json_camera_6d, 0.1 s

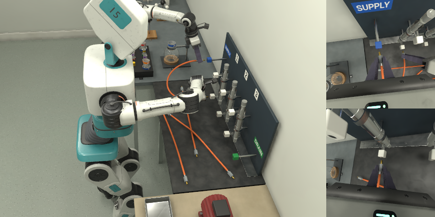R 224 -67 1907, 22 26 94, 10 95 -29, 17. L 208 -282 1921, 29 71 64, 14 63 -76, 17. Base. Camera 1300, 3 -74 -67
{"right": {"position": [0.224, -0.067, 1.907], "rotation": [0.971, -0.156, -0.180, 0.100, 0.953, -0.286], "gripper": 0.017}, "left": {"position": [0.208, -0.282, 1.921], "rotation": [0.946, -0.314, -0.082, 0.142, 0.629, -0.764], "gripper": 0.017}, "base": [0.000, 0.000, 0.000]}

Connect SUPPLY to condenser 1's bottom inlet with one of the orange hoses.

{"right": {"position": [0.226, -0.068, 1.907], "rotation": [0.971, -0.155, -0.180, 0.099, 0.953, -0.287], "gripper": 0.001}, "left": {"position": [0.209, -0.282, 1.921], "rotation": [0.946, -0.313, -0.081, 0.143, 0.629, -0.764], "gripper": 0.000}, "base": [0.000, 0.000, 0.000]}
